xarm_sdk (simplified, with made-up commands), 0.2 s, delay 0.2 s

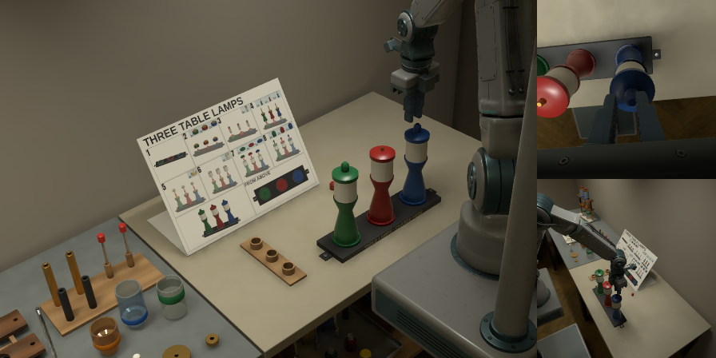R 454 -208 1038, 0 0 -100, -1 -100 0, 19. Base. Camera -512 909 1899, 67 -48 -57, -62 -78 -7
arm.set_servo_cartesian([454.4, -207.6, 1037.9, -179.8, -0.2, -0.7])
arm.set_gripper_position(145)
base.move(0.0, 0.0, 0.0)

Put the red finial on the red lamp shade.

arm.set_servo_cartesian([521.3, -170.2, 993.3, -179.7, -0.2, -0.7])
arm.set_gripper_position(294)
